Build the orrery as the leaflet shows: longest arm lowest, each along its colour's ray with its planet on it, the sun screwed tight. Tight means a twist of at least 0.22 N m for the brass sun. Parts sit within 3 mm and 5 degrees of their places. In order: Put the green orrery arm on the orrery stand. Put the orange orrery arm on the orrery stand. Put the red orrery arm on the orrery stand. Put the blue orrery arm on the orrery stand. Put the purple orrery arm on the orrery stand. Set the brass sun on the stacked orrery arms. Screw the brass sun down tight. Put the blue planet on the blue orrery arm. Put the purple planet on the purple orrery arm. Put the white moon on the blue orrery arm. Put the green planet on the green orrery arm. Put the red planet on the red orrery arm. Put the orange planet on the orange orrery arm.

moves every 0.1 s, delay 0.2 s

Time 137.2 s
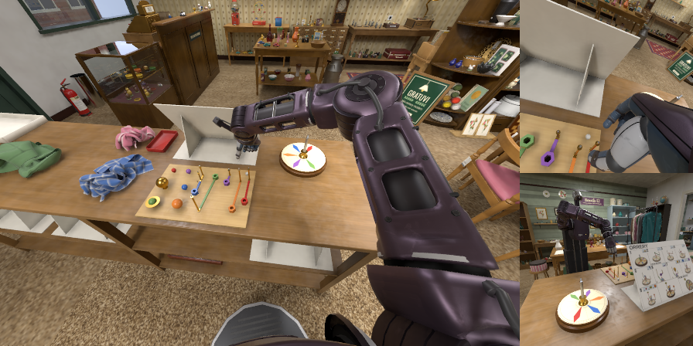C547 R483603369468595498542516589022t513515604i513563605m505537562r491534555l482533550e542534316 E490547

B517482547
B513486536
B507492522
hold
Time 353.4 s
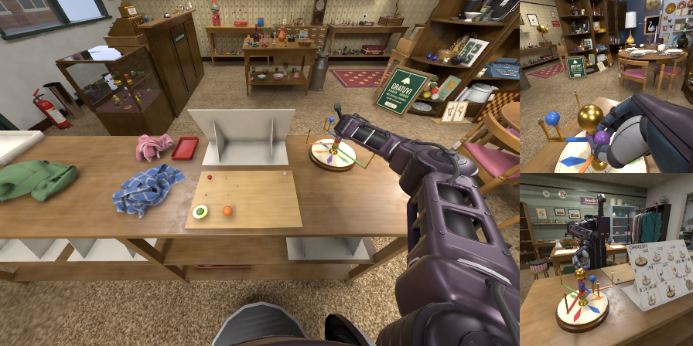C547 R585604405486571569598500521015t513523604i520550606m505551605r492536547l482535543e582562304 E490547

Rt500496500i500505500m500505500
Rt500490500i499514500m500512500r500500503l500499503
Rt500494500i500511500m500509500r500499503
Rt500498500r500498506l501498505
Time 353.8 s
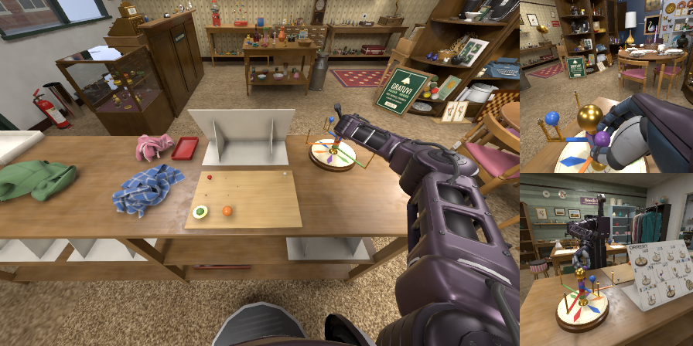C547 R585604405486571569598500520023t512520604i520554606m505555605r492536547l482535543e582562304 E490547

Ri500501499l500500503
Rm501500500r500500503l500500503
R499498498r500500502
R500494495r500500502e505494497
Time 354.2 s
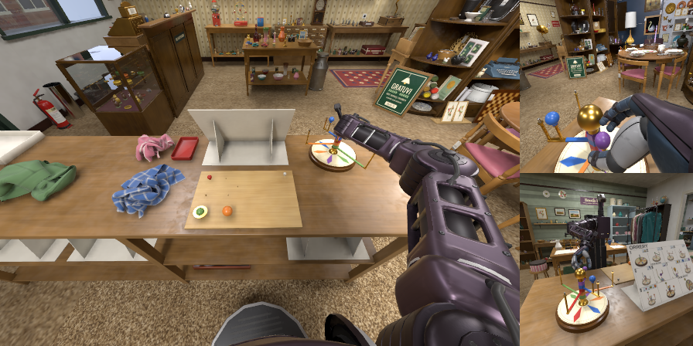C547 R585604405486571569598500520035t513516604i520563605m505563605r492534553l482534548e582562304 E490547

R501490490l501499502
R502488484
R503488480
R503491482
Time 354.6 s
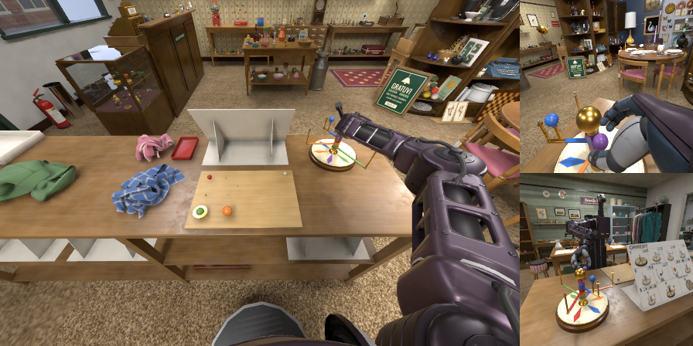C547 R585601402486571569598500520034t513516604i520563605m506563605r492534555l482533550e586559301 E490547

R502494487
hold
R499499498
R499499499
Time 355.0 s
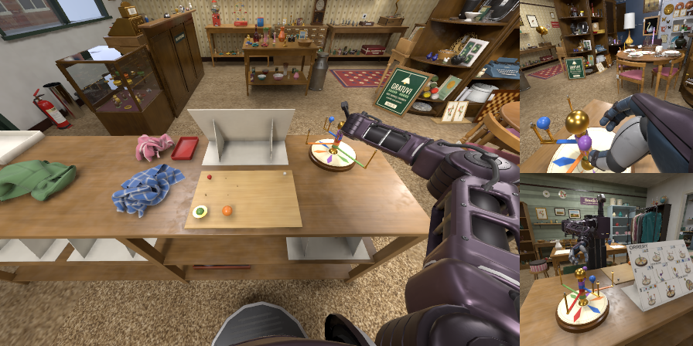C547 R586598396486571569598500520034t513516604i520563605m506563605r492534555l482533550e591558298 E490547

hold
hold
Rt500497501i500504501m499496498
Rt500489502i498513502m499485489
Rt500481500i496521500m499475473
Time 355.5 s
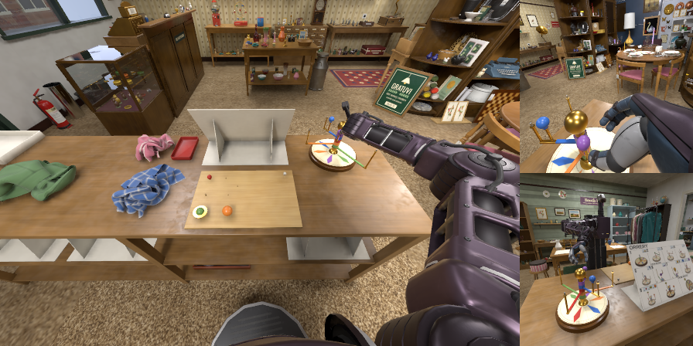C547 R586598396486571569598500520035t512515604i520563605m505562605r492534555l482533550e591558297 E490547

Rt500478498i494519498m500479465
Rt500484497i495514497m501489470
Rm501498487
Rm500499495
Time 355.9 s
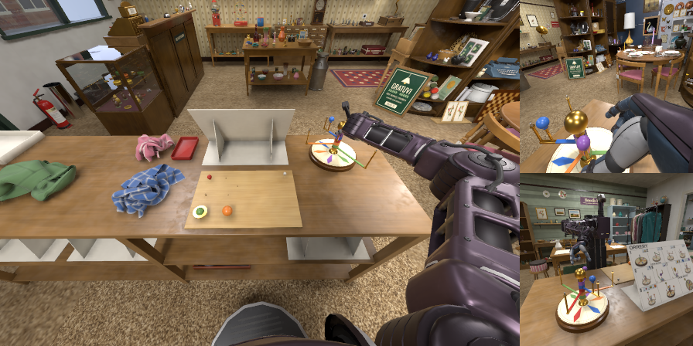C547 R586598396486571569598500520056t512493604i514586605m505537569r492534555l482533550e591558297 E490547

Rm500500497
Rt500499500
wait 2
R498499498t500502501i499499501
R493499497499497500500t500509500i499491500
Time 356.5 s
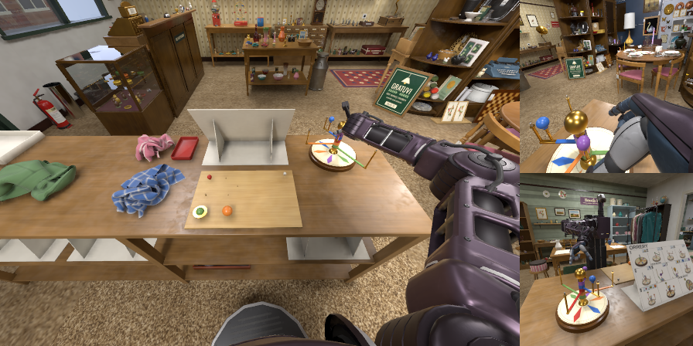C547 R586598396486571569598500520061t512489603i513589604m505536563r492534555l482533550e591558297 E490547

R485501494497494499500t501514496i500489497
R471513490495489498500t500514490i500484488
R458526486493485497500t500512487i500488487e498504502
R450535484492482496500t500510491i500490491e496506503
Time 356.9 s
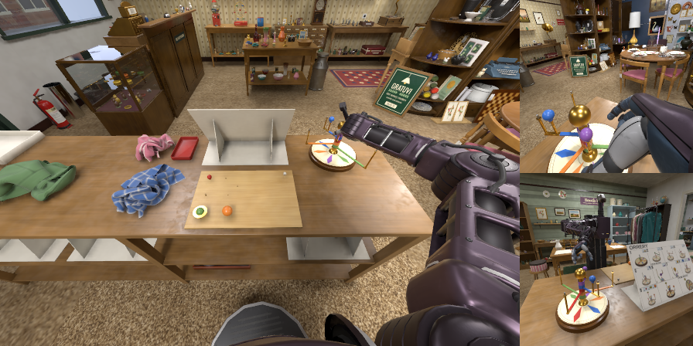C547 R580600394481573565596499529040t513503600i513575600m505536563r492534555l482533550e591558297 E490547

R448536483491481496500t501511495i501490497e493507506
R446538482491480495500t501510498i501495500
R446537483492480495500t501505499i501495500
R446538482492480494500i500496500
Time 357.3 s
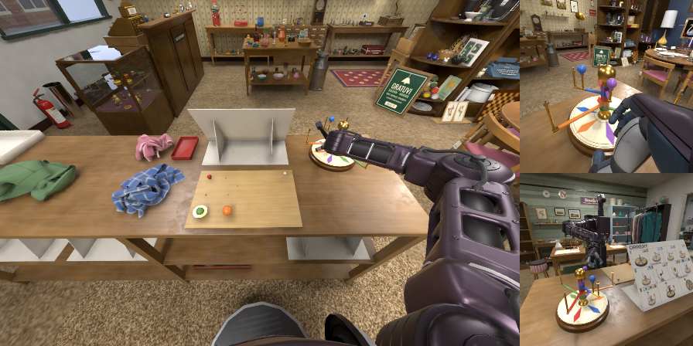C547 R559615387471582549585498553021t514516591i514562592m505536563r492534555l482533550e589561299 E490547

R448536483492481494500i500496500e480511513
R454533485493483495500e479510513
R464529489495486496500t500501500e482510510
R479524493497492498500t500502500i501497499m500500499l500500499
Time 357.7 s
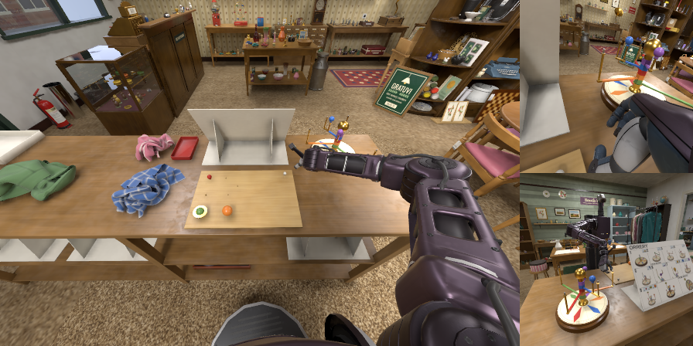C547 R538631380467589531567499574017t514518590i514559592m505536563r492534555l482533550e581567304 E490547

R491520496499497499500t500502500i500500499m500501500l500500499
R498511498t500502499i500498499m500500499
Rt500501500i499501501m500500501l500500501
Ri500501501l500500501
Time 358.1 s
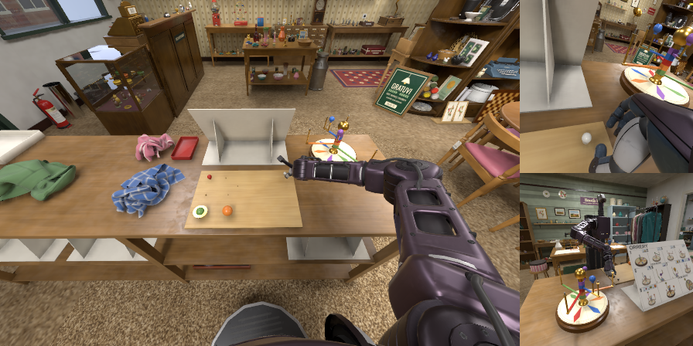C547 R532640378467591526562500579015t514520590i514557591m505537562r492534555l482533549e577571306 E490547

hold
R499499500
R494502504
R489506507
R489508507
R491508505
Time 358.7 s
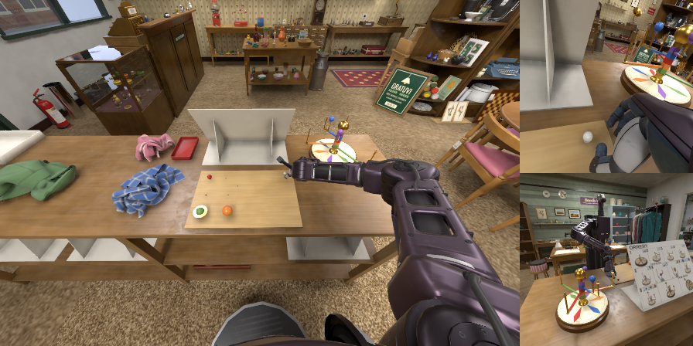C547 R531640379467591526562500579014t514520590i514558592m505537563r492534555l482533550e574572307 E490547

R494508503
R497508501
R498504500
hold
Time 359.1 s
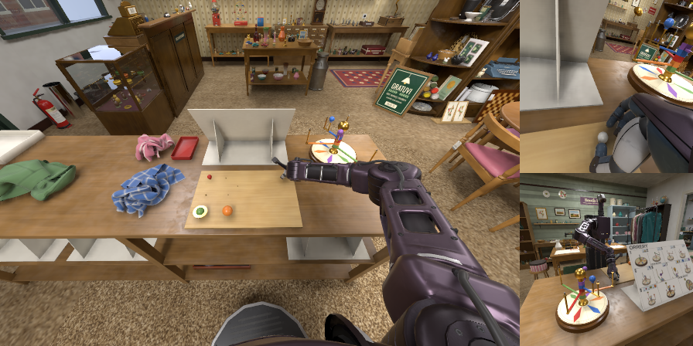C547 R528645382467591526562500579014t514520590i514558592m505537563r492534555l482533550e570575308 E490547

hold
Rt500505500i500495500
hold
Ri501495500
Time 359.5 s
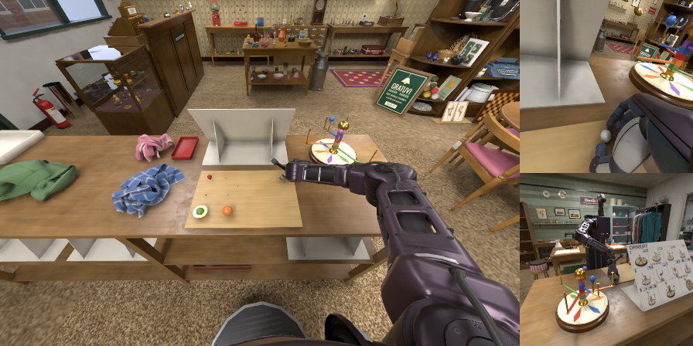C547 R528645382467591527562500579013t514521591i514557592m505537563r492534555l482533550e570575308 E490547

Ri501495500
Ri501495500
Rt500502500i500495500
Rt500503500i500495500
